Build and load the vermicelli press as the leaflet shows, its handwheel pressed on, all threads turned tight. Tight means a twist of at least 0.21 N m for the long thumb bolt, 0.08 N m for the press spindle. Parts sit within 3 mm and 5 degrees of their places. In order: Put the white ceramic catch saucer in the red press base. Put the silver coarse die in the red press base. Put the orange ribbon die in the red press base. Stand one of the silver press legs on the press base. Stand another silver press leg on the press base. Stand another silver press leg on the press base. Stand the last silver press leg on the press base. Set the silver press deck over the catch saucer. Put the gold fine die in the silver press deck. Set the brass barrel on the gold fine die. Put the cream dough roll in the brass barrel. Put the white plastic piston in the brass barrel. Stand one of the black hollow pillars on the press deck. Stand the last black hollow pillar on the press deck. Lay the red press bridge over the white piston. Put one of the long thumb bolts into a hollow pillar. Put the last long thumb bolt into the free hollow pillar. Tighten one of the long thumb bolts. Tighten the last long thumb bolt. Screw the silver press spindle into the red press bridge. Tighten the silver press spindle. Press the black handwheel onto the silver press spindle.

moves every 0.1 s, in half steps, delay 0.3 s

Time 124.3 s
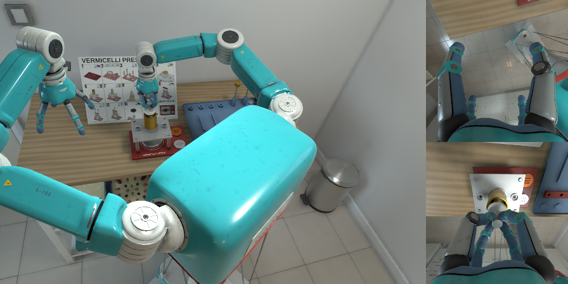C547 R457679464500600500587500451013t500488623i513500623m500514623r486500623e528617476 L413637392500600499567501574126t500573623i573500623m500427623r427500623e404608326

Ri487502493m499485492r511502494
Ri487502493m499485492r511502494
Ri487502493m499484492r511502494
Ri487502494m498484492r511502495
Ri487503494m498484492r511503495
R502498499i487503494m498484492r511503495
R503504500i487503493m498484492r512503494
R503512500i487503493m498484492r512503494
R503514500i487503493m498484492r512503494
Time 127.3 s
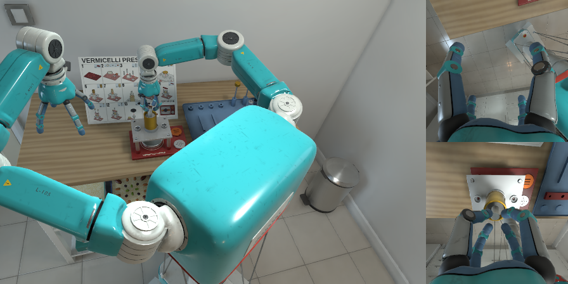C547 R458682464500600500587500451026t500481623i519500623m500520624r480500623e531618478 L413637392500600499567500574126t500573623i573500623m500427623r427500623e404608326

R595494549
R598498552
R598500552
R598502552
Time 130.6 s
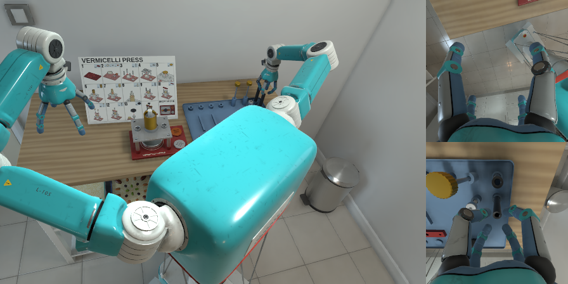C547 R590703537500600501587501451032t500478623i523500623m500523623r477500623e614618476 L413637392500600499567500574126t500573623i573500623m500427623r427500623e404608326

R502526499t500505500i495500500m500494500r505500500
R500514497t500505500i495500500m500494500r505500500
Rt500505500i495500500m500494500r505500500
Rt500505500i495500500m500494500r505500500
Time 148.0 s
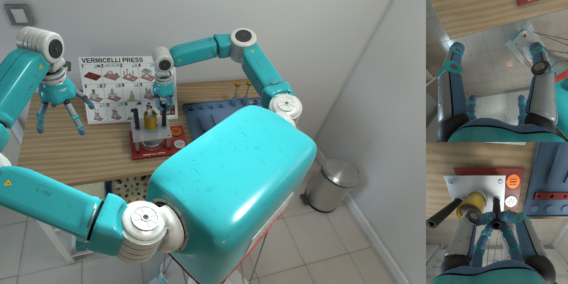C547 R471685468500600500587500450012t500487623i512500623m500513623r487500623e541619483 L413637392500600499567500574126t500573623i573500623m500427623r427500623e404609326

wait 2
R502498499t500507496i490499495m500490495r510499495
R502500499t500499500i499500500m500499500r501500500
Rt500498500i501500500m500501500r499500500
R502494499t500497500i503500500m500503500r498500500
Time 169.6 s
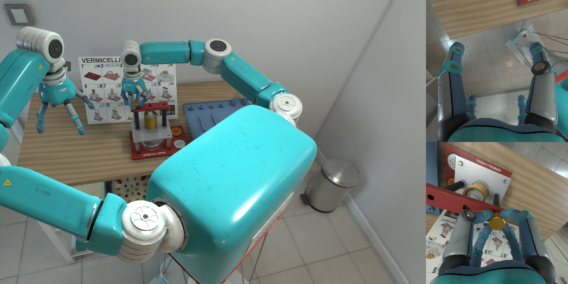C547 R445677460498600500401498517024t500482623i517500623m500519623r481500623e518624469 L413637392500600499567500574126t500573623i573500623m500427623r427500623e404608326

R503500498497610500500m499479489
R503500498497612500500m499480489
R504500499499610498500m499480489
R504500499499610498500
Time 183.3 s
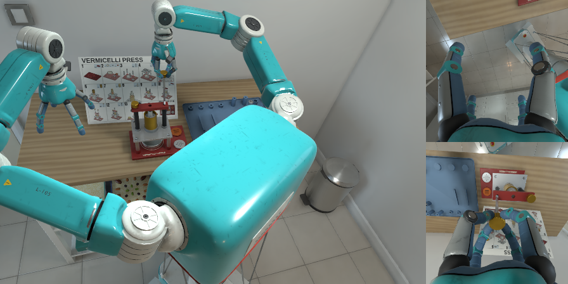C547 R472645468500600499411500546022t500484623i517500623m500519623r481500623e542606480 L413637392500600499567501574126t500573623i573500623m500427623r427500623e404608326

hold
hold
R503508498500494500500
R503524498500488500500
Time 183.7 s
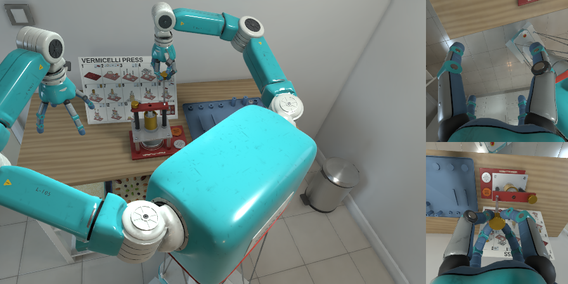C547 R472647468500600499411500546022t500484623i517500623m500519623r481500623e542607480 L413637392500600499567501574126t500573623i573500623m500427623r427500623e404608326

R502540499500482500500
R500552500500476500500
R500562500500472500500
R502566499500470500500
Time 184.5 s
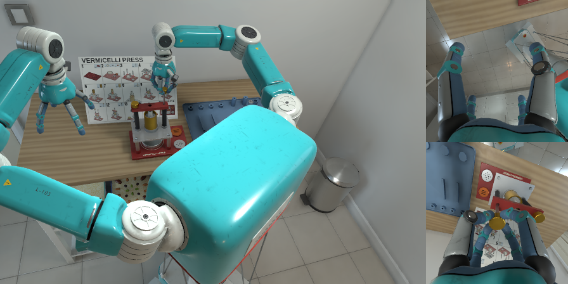C547 R472665468500600499402500520022t500484623i517500623m500519623r481500623e543616483 L413637392500600499567500574126t500573623i573500623m500427623r427500623e404608326

R500514497
hold
hold
hold
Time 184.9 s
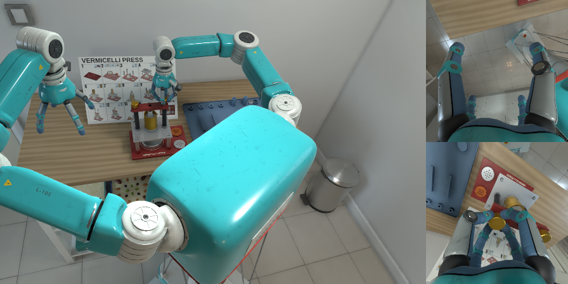C547 R472675468500600499400500504022t500484623i517500623m500519623r481500623e543621484 L413637392500600499567500574126t500573623i573500623m500427623r427500623e404609326

R502500499t500509496i488500494m500487495r512500494
R502506499t500508496i490500495m500490496r510500495
R502508499t500506497i492500496m500491497r508500496
R502506499i493500497m499492497r507500497
Rt500505498i493500497m500493498r506500498
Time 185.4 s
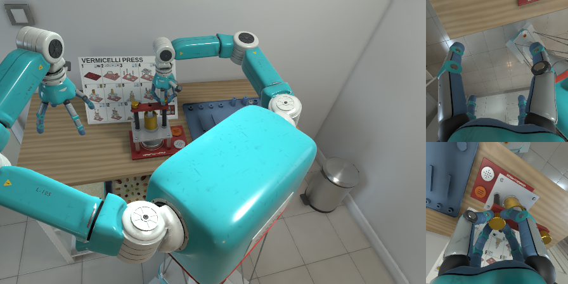C547 R472676468499600499400500504022t500484623i517500623m500519623r481500623e543622484 L413637392500600499567500574126t500573623i573500623m500427623r427500623e404608326

R501504502i494500497m500494498r505500498
hold
Rt500505498i494500498m500495498
R501504502500508500500t500506497i493500497m500493497r507500497
R501504502499544498500t500510495i486500493m500486494r513500494
R501504502500586497500t500515492i479500489m500479490r519500490
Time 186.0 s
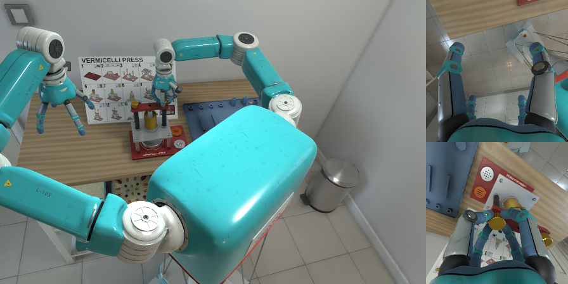C547 R472677467499600499400499504023t500483623i517500623m500519623r481500622e543622485 L414637392500600499567500574126t500573623i573500623m500427623r427500623e404608326

R501504502500606497500r519500490
R504504502500612497500i480500489
R504502502500612497500e502490499
R504504502500614497500
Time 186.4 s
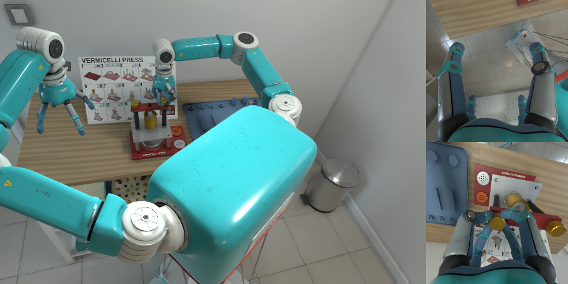C547 R471677467500600499410500543022t500484623i517500622m500519623r482500622e543622484 L413637392500600499567500574126t500573623i573500623m500427623r427500623e404609326

R504504502500612497500
R505502504500612497500
R505504504500612497500
R507504502499612498500e502488499
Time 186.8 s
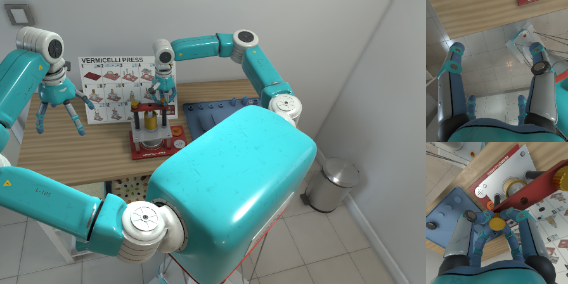C547 R471677467499600499469501595021t500484623i517500622m500519623r482500622e542620484 L413637392500600499567500574126t500573623i573500623m500427623r427500623e404608326

R506502501499614498500
R506504501499614496500
R506504501499614496500
R506504501500612497500
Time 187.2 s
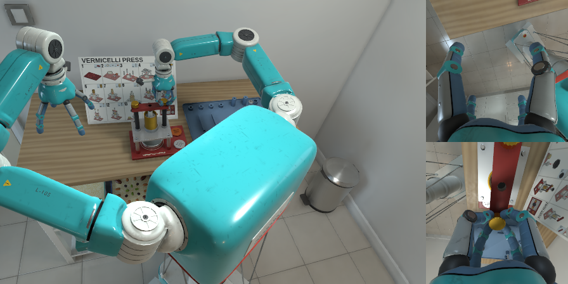C547 R471677468499600499548502588021t500484623i517500622m500519623r482500622e542618484 L413637392500600499567500574126t500573623i573500623m500427623r427500623e404608326

R507504500500610497500
R506504498499612498500
R506504498498612497500e499484496
R506502498498612497500
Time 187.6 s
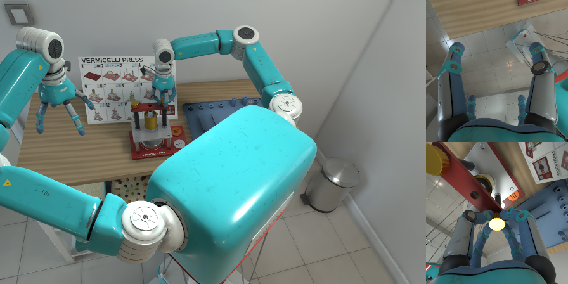C547 R471677468499600499597501525021t500484623i516500622m500519623r482500622e542616483 L413637392500600499567500574126t500573623i573500623m500427623r427500623e404608326

R504504499499612496500
R505504496500612497500
R505502496500612497500
R503504498499612498500
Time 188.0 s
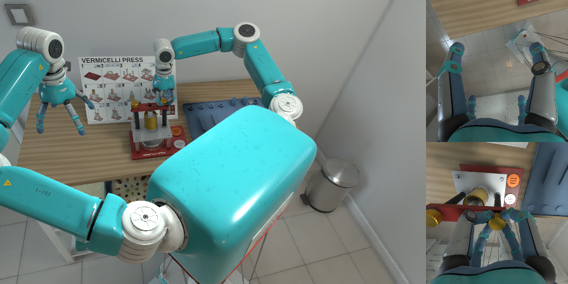C547 R471677468499600498585500447021t500484623i516500622m500519623r481500622e542613482 L413637392500600499567500574126t500573623i573500623m500427623r427500623e404608326

R503504498499612498500
R503502498499612498500
R502504499498612497500
R502504499498612497500t500511495i485499493m500484493r514499494e494484492
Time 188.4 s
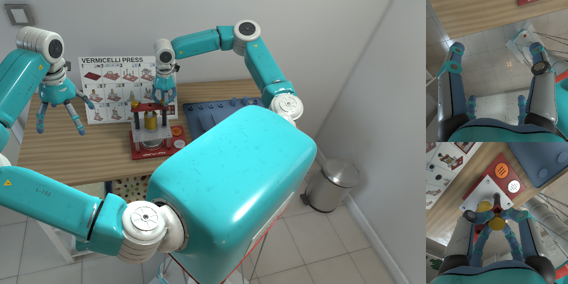C547 R472677468499600499520499402021t500484623i516500622m500519623r482500622e542610482 L413637392500600499567500574126t500573623i573500623m500427623r427500623e404608326

R502504499500612497500t500504498i495500498m500494498r505500498
R502502499500604497500t500499500i501500500m500501500r499500500
R502496499502566499500t500498500i502500500m500502500r498500500
R503488498503518500500t500497500i503500500m500503500r497500500
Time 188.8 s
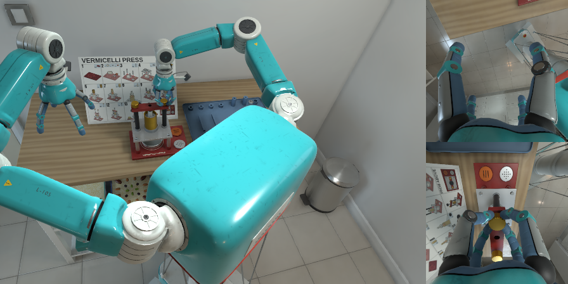C547 R472677468499600498442498418022t500484623i517500622m500519623r481500622e542607480 L414637392500600499567500574126t500573623i573500623m500427623r427500623e404608326

R502488496501460502500t500496500i503500500m500503500r496500500
R502492496501414502500t500494500i505500500m500504499r495500500
R502498499500392500500m500502500r497500501
R502498499500386500500r499500501
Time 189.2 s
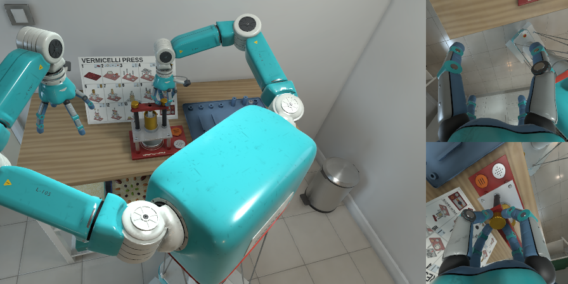C547 R472676468499600500418499442028t500481623i520500623m500522623r479500622e542604479 L413637392500600499567500574126t500573623i573500623m500427623r427500623e404608326

R502498499501388502500
R502496499501388502500e504510505
R502496499500388500500
R502496499500388500500
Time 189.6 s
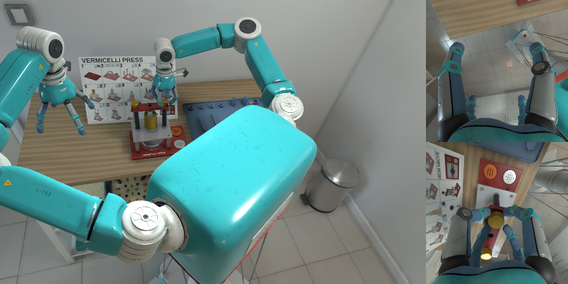C547 R472676467499600499483499401036t500476623i524500623m500525623r475500623e542608481 L413637392500600499567500574126t500573623i573500623m500427623r427500623e404608326

R502498499501388502500
R502498499501386502500
R502496499500388500500
R500498497500388500500
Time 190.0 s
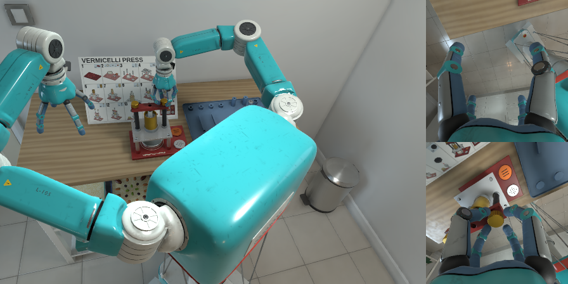C547 R472676467499600499560500420036t500476623i524500623m500525623r476500623e543610482 L413637392500600499567500574126t500573623i573500623m500427623r427500623e404608326

R502498499501388502500e501506502
R502498499501388502500
R502496499500388500500
R500498497500388500500
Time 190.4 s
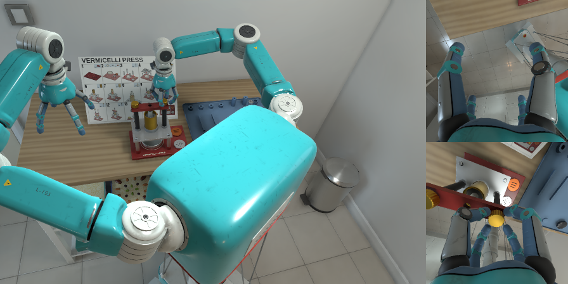C547 R472676467500600499600500491036t500476623i524500623m500525623r476500623e543614483 L413637392500600499567500574126t500573623i573500623m500427623r427500623e404608326

R502498499500388500500
R502496499501388502500
R503496498501388502500
R502496499500386500500e501506502
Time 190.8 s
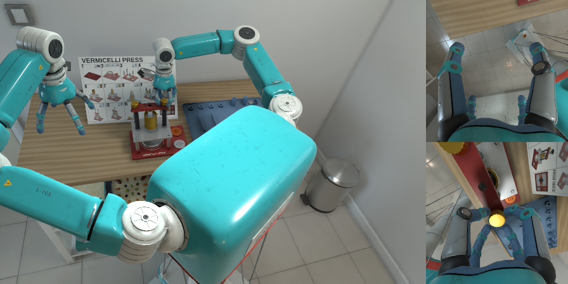C547 R472676467500600500574500567036t500476623i524500623m500525623r476500623e543616483 L413637392500600499567500574126t500573623i573500623m500427623r427500623e404609326

R502498499500386500500
R500498497500388500500
R502498499500388500500
R502498499500388500500
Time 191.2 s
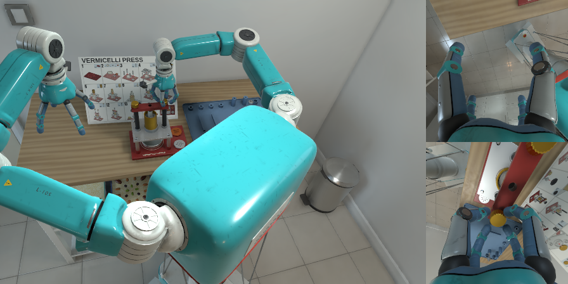C547 R472676468500600500500500600036t500476623i524500623m500525623r476500623e543618484 L413637392500600499567500574126t500573623i573500623m500427623r427500623e404609326

R502498499501388502500
R502498499501388502500t500503500i496500500m500495500r504500500e501504502
R502496499500388500500t500504500r505500500
R502496499500396500500t500504500i496500500m500495500r505500500
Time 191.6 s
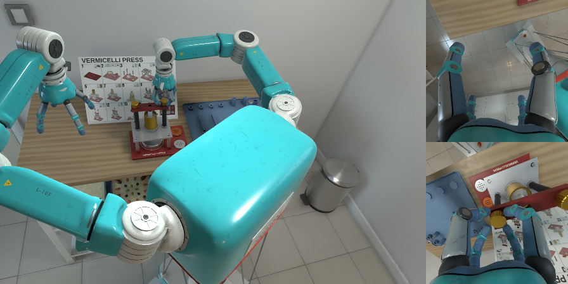C547 R472676467500600500427500568036t500476623i524500623m500525623r476500623e543621484 L413637392500600499567500574126t500573623i573500623m500427623r427500623e404609326

R500498497500434500500t500504500i496500500r505500500
R502498499500476500500t500504500i496500500m500499499r505500500
Rt500504500i496500500r501500499
R503496498t500504500i500500501r500500499
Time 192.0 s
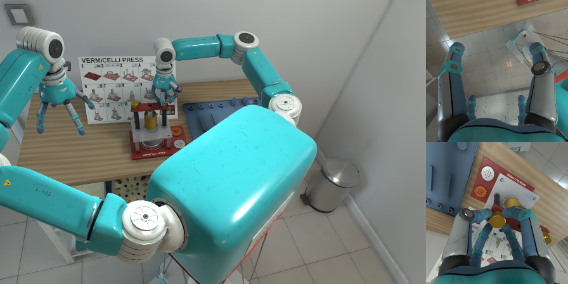C547 R472676468499600500400499498028t500480623i521500623m500521624r480500623e543622485 L413637392500600499567501574126t500573623i573500623m500427623r427500623e404608326

R503496498500508500500t500502499i496500498m500495498r506500498
R502496499500546500500t500506497i488500494m500487495r515500494
R500498497500586500500t500511493i480500489m500479490r522500489
R500496497500606500500t500513492i479500488m500477488r523500487
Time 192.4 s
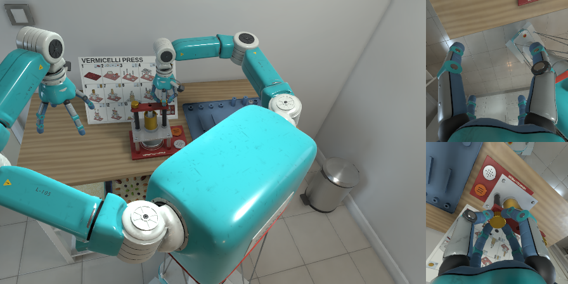C547 R472676467499600500400499494025t500483623i519500624m500522623r480500623e543622485 L413637392500600499567501574126t500573623i573500623m500427623r427500623e404608326

R502496499500612500500t500508496i485500493m500485493r516500492e500484497
R502496499500614500500
R502496499500614500500
R503496500499614498500
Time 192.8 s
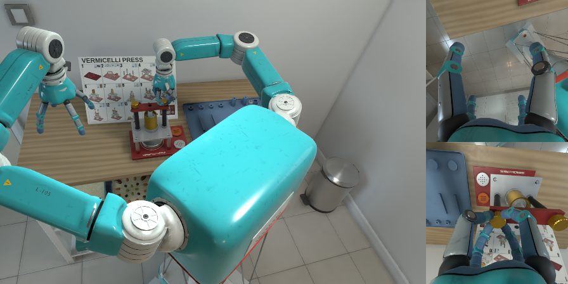C547 R472676467499600500415499553022t500484622i518500623m500519623r483500623e543622485 L413637392500600499567501574126t500573623i573500623m500427623r427500623e404608326

R503496500499612498500
R504496499500610500500t500510495i483500491m500483492r518500491
R504496499500612500500t500511494i481500490m500481491r520500490
R504496499500612500500t500513493i479500488m500479489r521500488e500486497
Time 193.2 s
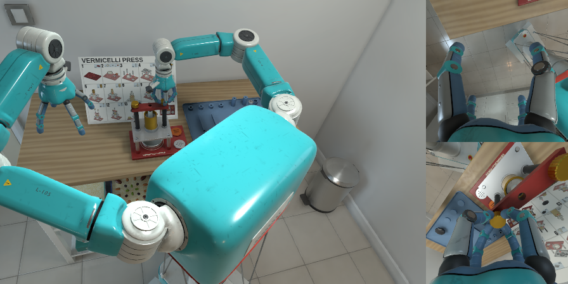C547 R472676467500600500482500598022t500484622i518500623m500519623r483500623e543619484 L413637392500600499567500574126t500573623i573500623m500427623r427500623e404608326

R503496500499614498500
R504496499499614498500
R504496499500614500500
R504496499500612500500
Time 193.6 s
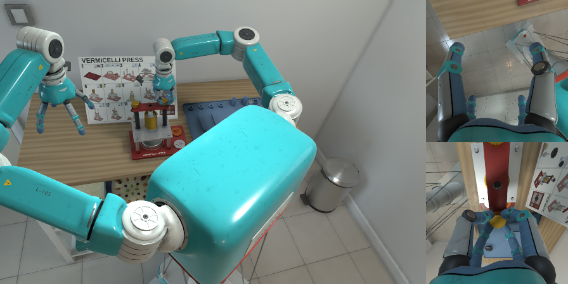C547 R472676467499600500560501580022t500484622i518500623m500519623r483500623e543617484 L413637392500600499567500574126t500573623i573500623m500427623r427500623e404608326

R504496499499612498500e499484496
R504496499499612498500
R503496498500612500500
R504496499500612500500
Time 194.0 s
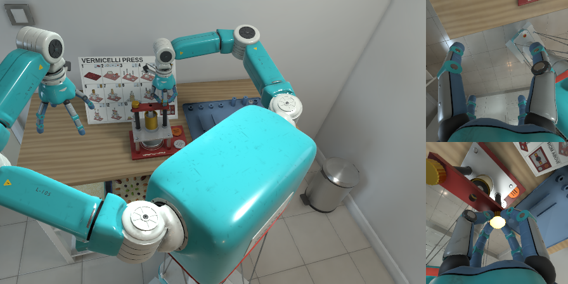C547 R472676467499600499599501510022t500484622i517500623m500519623r483500623e543615483 L413637392500600499567500574126t500573623i573500623m500427623r427500623e404608326

R504496499499612498500
R503496498499612498500
R503496498499612498500
R503496498500612500500e498482494
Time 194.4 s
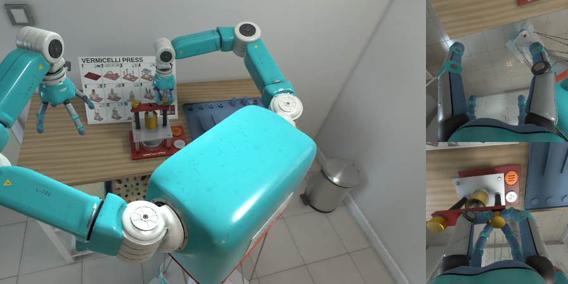C547 R472676468499600499575500433022t500484622i517500622m500519623r483500623e543612482 L413637392500600499567500574126t500573623i573500623m500427623r427500623e404608326

R503496498500612500500
R505496496499612498500
R503496498499612498500t500509495i484500492m500484492r516500492
R503496498499614498500t500503499i494500498m500494498r506500498
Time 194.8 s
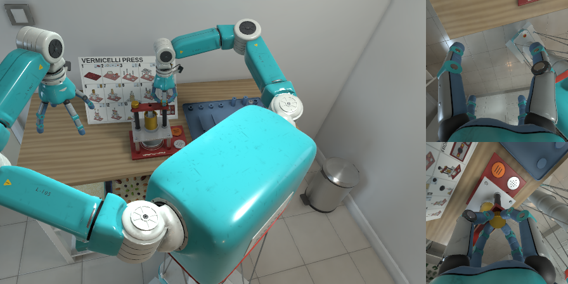C547 R472676468499600499512499401022t500484622i517500622m500519623r483500623e543609481 L413637392500600499567500574126t500573623i573500623m500427623r427500623e404608326

R503496498500604500500t500499500i501500500m500501500r499500500e496480491
R503496498500566500500t500498500i502500500m500502500r498500500
R502496496500518500500t500497500i503500500m500503500r497500500
R502498499500458500500t500496500i504500500m500503500r497500500
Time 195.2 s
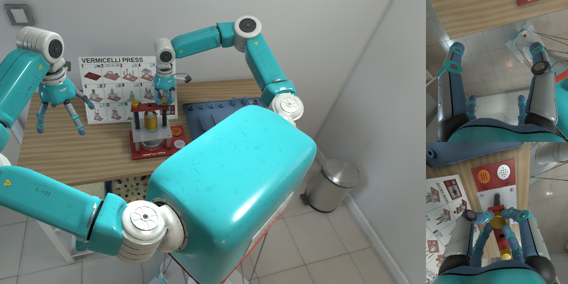C547 R472676468499600499428499431023t500483622i518500623m500520623r482500623e542606480 L413637392500600499567501574126t500573623i573500623m500427623r427500623e404608326

R502498499500412500500t500495500i505500500m500503500r496500499
R502498499500392500500
R502496499501390502500t500497501
R502496499501388502500r499500500
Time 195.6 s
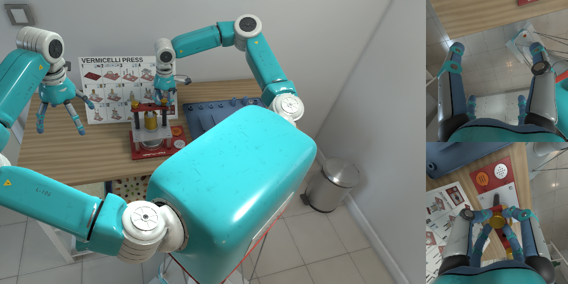C547 R472676467499600500424499435029t500480622i521500623m500523623r478500624e542605480 L413637392500600499567500574126t500573623i573500623m500427623r427500623e404608326

R502498499501388502500
R502498499501388502500
R502496499500388500500e500510503
R502496499500388500500
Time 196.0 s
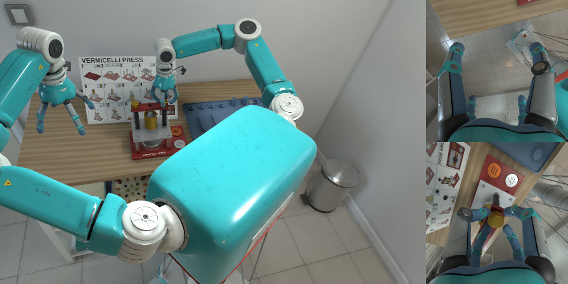C547 R472676467499600499505499400036t500476623i524500623m500525623r475500623e543609481 L413637392500600499567500574126t500573623i573500623m500427623r427500623e404608326

R500498497501388502500
R502498499501388502500
R502498499501386502500
R502496499501388502500
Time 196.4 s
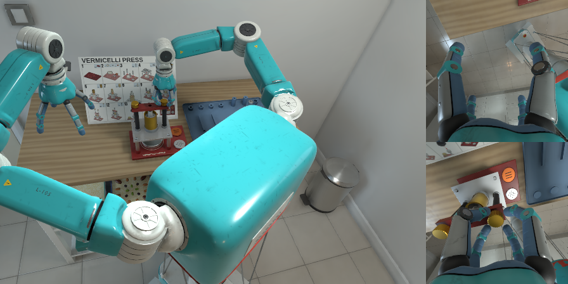C547 R472676467500600499576500435036t500476623i524500623m500525623r475500623e543612482 L413637392500600499567500574126t500573623i573500623m500427623r427500623e404608326

R500498497500388500500e498508501
R500496497500388500500
R502498499500386500500
R502498499501388502500
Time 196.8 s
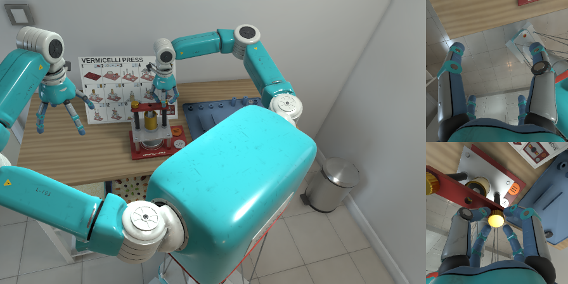C547 R472676467499600499599501513036t500476623i524500623m500525623r475500623e543615483 L413637392500600499567500574126t500573623i573500623m500427623r427500623e404608326

R502498499501388502500
R502496499500388500500
R502496499500388500500e501506502
R502496499501388502500
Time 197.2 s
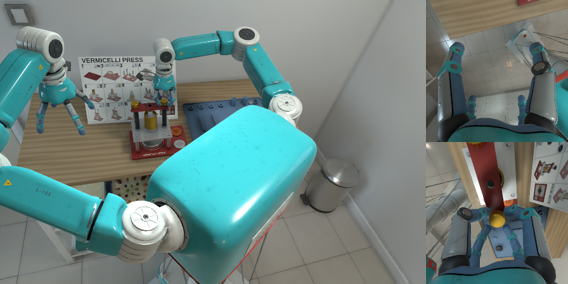C547 R472676467500600500558500582036t500476623i524500623m500525623r475500623e543617484 L413637392500600499567500574126t500573623i573500623m500427623r427500623e404608326

R502496499501388502500
R502498499500386500500
R502498499500386500500
R500498497500388500500
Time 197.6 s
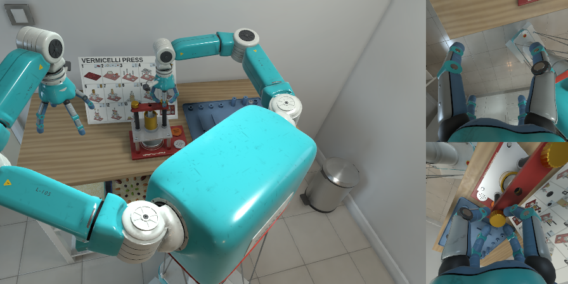C547 R472676467499600500479500598036t500476623i524500623m500525623r475500623e543619484 L413637392500600499567500574126t500573623i573500623m500427623r427500623e404608326

R500498497501388502500t500505500i497500500m500496500r504500500e500500500
R502498499501388502500t500506500i496500500m500495500
R502496499500396500500t500506500i496500500m500495500r504500500
R502496499500434500500t500506500i496500500m500495500r505500500
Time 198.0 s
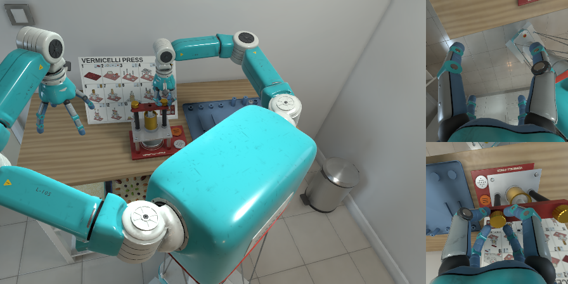C547 R472676467499600500419500559036t500476623i524500623m500525623r475500623e543621484 L413637392500600499567501574126t500573623i573500623m500427623r427500623e404608326

R502498499500474500500t500506500i496500500m500499500
Rt500501499i496500500r505500500
Ri495500500r500500499
R502498499500508500500t500506497i495500498m500492497r506500497
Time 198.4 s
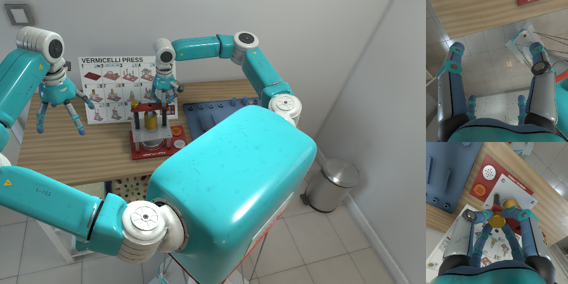C547 R472676467499600500400499492025t500482624i520500623m500520624r480500623e543622485 L413637392500600499567500574126t500573623i573500623m500427623r427500623e404608326

R502498499500546500500t500513495i488500494m500484493r514500494
R502498499500588500500t500514494i486500492m500483492r516500492
R502496499500608500500r515500493
R502496499500612500500
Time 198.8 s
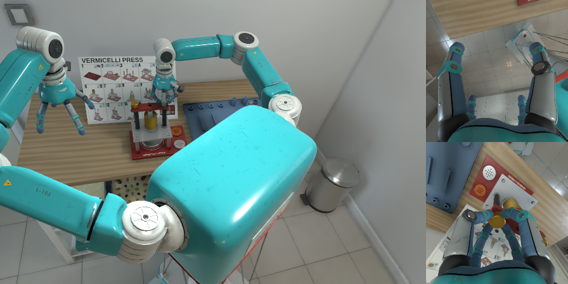C547 R472676467499600500400499498024t500483623i518500623m500520623r481500623e543622485 L413637392500600499567500574126t500573623i573500623m500427623r427500623e404608326

R502496499500612500500
R503496500499614498500t500513494i484500492m500481491r517500492e500486497
R503496500499614498500t500515493i482500491m500479490r519500491
R503496500500612500500t500516491i480500489m500478488r520500489
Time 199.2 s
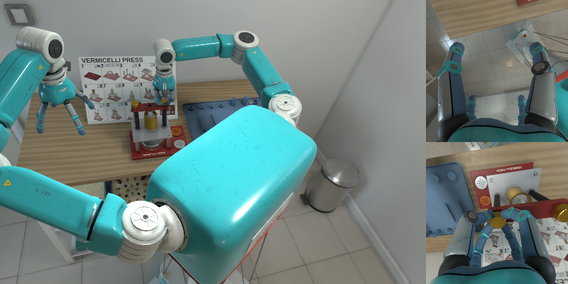C547 R472676467499600500427499569022t500484623i517500623m500520623r482500623e543621484 L413637392500600499567500574126t500573623i573500623m500427623r427500623e404608326

R503496500500612500500
R506496501500612500500
R504496499500612500500t500516492
R504496499499614498500
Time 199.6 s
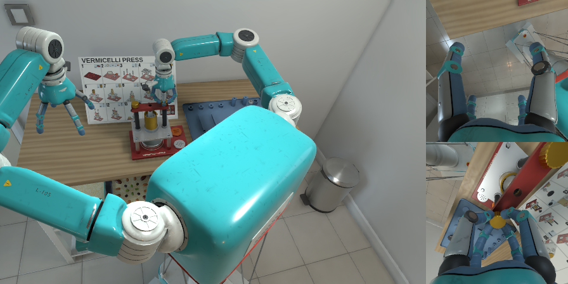C547 R472676467499600500502500600022t500484623i517500623m500519623r482500623e543619484 L413637392500600499567500574126t500573623i573500623m500427623r427500623e404609326

R503498500499614498500e500486497
R503498500502612499500
R504496499502612499500
R506498498499614498500
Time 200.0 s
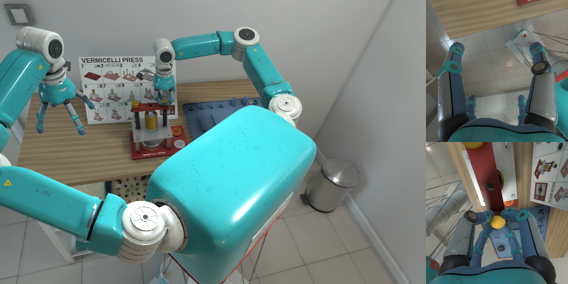C547 R472676467499600499575501566022t500484624i517500622m500519623r482500623e543617484 L413637392500600499567500574126t500573623i573500623m500427623r427500623e404609326

R504498499499614498500
R504498499499614498500
R503498498500610500500e501480494
R505496496500610500500
